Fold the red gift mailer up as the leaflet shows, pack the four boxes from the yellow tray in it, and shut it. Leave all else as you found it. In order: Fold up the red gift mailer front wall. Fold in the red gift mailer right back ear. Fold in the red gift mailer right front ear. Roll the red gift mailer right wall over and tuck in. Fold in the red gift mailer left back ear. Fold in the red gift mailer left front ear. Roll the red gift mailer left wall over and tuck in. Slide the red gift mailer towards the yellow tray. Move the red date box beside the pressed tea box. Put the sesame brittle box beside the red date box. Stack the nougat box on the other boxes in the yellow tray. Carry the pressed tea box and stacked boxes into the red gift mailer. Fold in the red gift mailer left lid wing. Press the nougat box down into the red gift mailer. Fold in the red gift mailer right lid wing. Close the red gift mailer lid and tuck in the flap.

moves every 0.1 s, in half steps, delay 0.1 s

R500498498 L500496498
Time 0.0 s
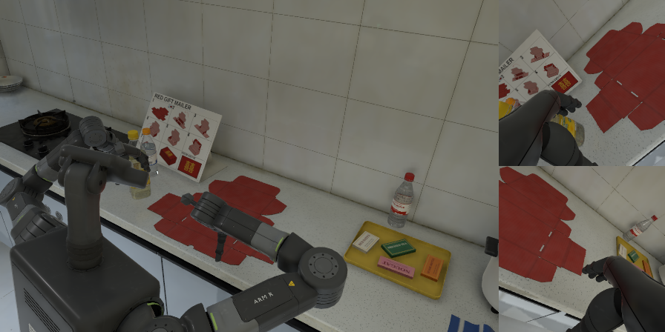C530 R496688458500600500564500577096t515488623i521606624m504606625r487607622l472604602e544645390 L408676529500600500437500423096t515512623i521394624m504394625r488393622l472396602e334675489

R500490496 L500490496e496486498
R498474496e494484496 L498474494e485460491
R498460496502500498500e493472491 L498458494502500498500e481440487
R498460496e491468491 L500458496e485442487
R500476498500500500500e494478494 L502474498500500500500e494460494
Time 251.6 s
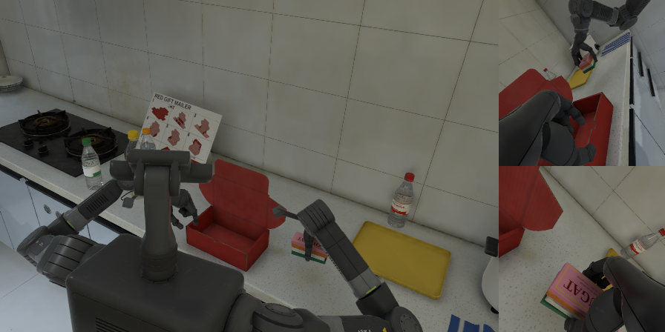C530 R553692462500600500537500593052t516512624i521580625m504580625r488580622l472576609e588683387 L460688482536593497407536503019t515477624i516429625m506457575r490460566l479461559e364690452

hold
B499507497
B498520490
B496534482
B495546476
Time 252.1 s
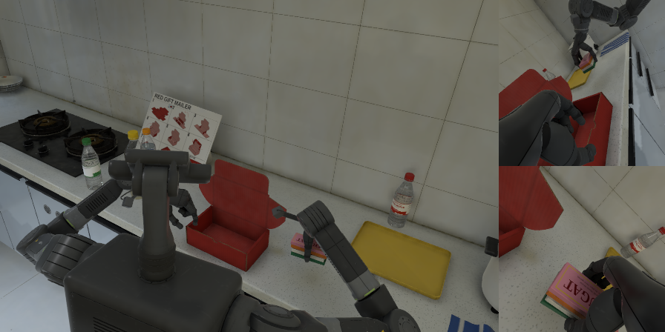C530 R551692461499600500539500592052t516512624i521580625m504580625r488580622l472576609e581683386 L459687482536593496407536505019t515477624i516429625m506457575r490460566l479461559e358690456

B494553473
B493556472
B493553473
B495546476
B496536481
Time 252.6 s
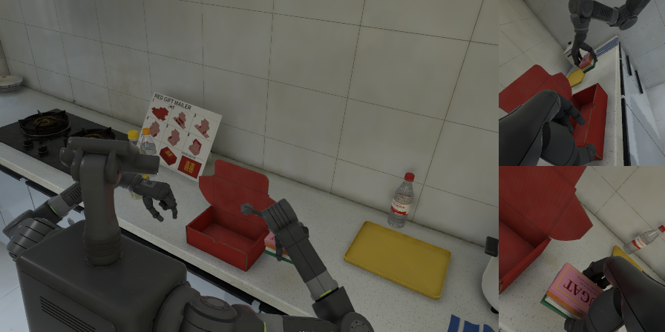C530 R531691461500600500548500588052t516512624i521580625m504580625r488580622l472576609e554683381 L441688491536593492408537514019t515477624i516429625m506457575r490460566l479461559e340690475

B497522488
hold
hold
hold
hold
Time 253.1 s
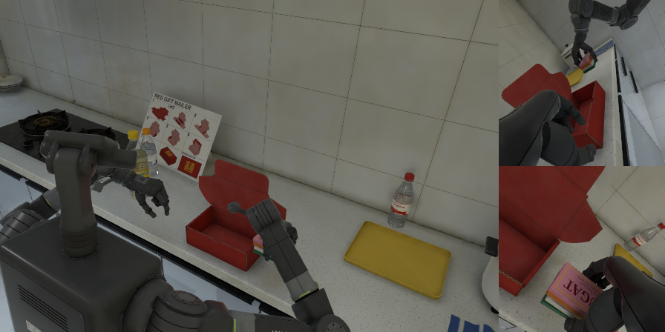C530 R527692460500600500551500586052t516512624i521580625m504580625r488580622l472576609e549683380 L438688493535593492408536517019t515477624i516429625m506457575r490460566l479461559e338690479

hold
hold
hold
hold
R474500526 L504492524500490504500t500503500i500498500
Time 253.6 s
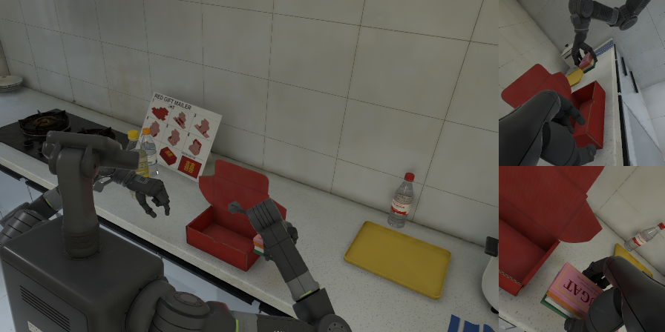C530 R526692460500600500551500586052t516512624i521580625m504580625r488580622l472576609e549683381 L437688493535593491408536517019t515477624i516429625m506457575r490460566l479461559e337690478

R448502554 L504488550501480508500t500508500i500492500
R433504571 L505486565501476508500t500513500i500487500
R435502571 L505486563501478508500
R435502567 L507484561501478508500
R435502567502502500500 L507484561501476508500
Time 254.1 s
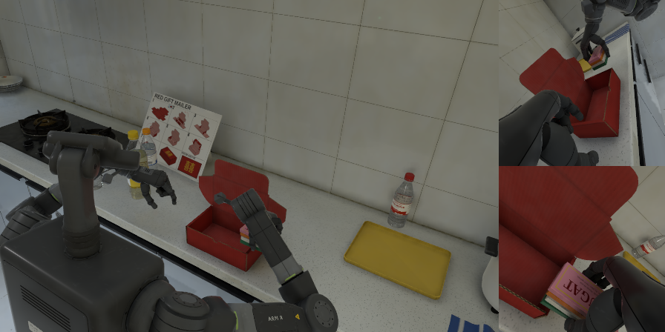C530 R513693476500600499551501586052t516512624i521580625m504580625r488580622l472576609e540684402 L439685508530595497405530501037t515489624i516417625m506457575r490460566l479461559e342686484

R437504565 L507486561501476510500
R437504565 L507484561501476510500
R437504567 L511484561503476508500
R443502562e458476555 L510486557503478508500
R463498537e480476533 L506490533502486506500
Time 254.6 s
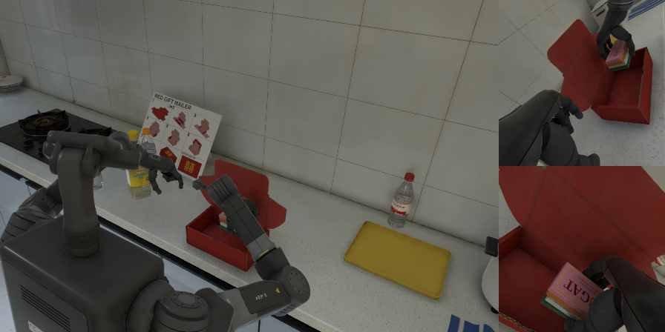C530 R496695494500600499551501586052t516512624i521580625m504580625r488580622l472576609e527682420 L440682525522598504404522481039t515491624i516416625m506457575r490460566l479461559e350681490

L503494508502494502500
L502496496
R502496496
hold
hold
